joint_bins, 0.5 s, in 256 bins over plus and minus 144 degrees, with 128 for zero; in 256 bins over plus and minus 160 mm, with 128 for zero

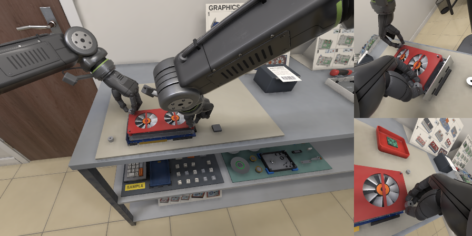R joints 146 13 -132 123 100 -72 133, 433 -96 66, 0 0 -100, 73 -69 0, 9, tips 10 28 104, 20 48 105, 5 51 106, -9 36 47, -18 35 42. L joints 104 35 -99 82 136 -76 -69, 509 84 67, -1 -1 -100, 36 93 -1, 8, tips 15 -28 105, 20 -50 106, 4 -48 106, -9 -36 47, -18 -35 43. Torso joints 533. Base. Camera 136 -11 386, 70 -10 -71, -14 -99 0

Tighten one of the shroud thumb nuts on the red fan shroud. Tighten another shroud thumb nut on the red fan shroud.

127 140 128 136 112 138 108 68 129 122 128 128 136 128 128 133 128 128 127 130 128 127 130 136 134 119 142 119 148 160 73 127 134 128 128 122 128 128 120 128 128 128 129 128 129 129 128 128 128 128
